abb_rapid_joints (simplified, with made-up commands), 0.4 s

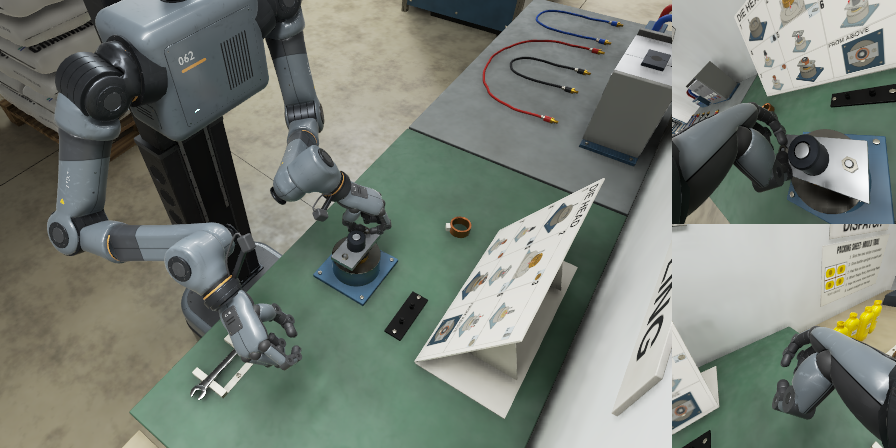R joints -7 32 -8 124 8 -57 87, 570 -285 183, 51 50 -70, 71 -70 1, 9, tips 17 28 108, 26 64 109, 6 44 75, -13 40 66. L joints 12 2 -47 102 -30 -110 85, 473 46 94, 1 2 -100, -70 -71 -2, 0, tips 16 -36 107, 25 -59 108, 6 -44 72, -13 -40 64. Torso joints 726. Base. Camera 871 -518 918, -43 49 -76, 78 63 -3
T_ROB_R: MoveAbsJ [-6.8,31.9,-8.3,123.9,8.0,-57.0,86.7], v10, fine, tool0;
T_ROB_R: g_MoveTo 9.1;
T_ROB_R: Set_thumb [17.2,28.2,107.6];
T_ROB_R: Set_index [25.5,64.1,108.6];
T_ROB_R: Set_middle [5.6,43.6,74.7];
T_ROB_R: Set_ring [-13.1,40.0,66.3];
T_ROB_L: MoveAbsJ [12.2,1.9,-47.0,102.1,-29.7,-109.8,84.7], v10, fine, tool0;
T_ROB_L: g_MoveTo 0.0;
T_ROB_L: Set_thumb [16.4,-35.6,106.6];
T_ROB_L: Set_index [25.1,-59.5,107.5];
T_ROB_L: Set_middle [5.6,-43.9,72.1];
T_ROB_L: Set_ring [-13.2,-40.3,64.1];
Set_torso [726.3];
Set_base [0.0,0.0,0.0];

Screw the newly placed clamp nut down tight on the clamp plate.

T_ROB_R: MoveAbsJ [-6.5,31.9,-8.5,123.6,7.9,-57.0,86.7], v10, fine, tool0;
T_ROB_R: g_MoveTo 8.8;
T_ROB_R: Set_thumb [17.3,28.4,107.5];
T_ROB_R: Set_index [25.2,64.2,108.5];
T_ROB_R: Set_middle [5.6,44.2,74.3];
T_ROB_R: Set_ring [-13.1,40.0,66.4];
T_ROB_L: MoveAbsJ [10.1,20.5,-47.4,117.8,-8.7,-86.5,52.8], v200, fine, tool0;
T_ROB_L: Set_thumb [20.7,-53.8,96.8];
T_ROB_L: Set_index [24.1,-43.4,97.7];
T_ROB_L: Set_middle [5.6,-43.8,68.2];
T_ROB_L: Set_ring [-13.2,-40.3,60.3];
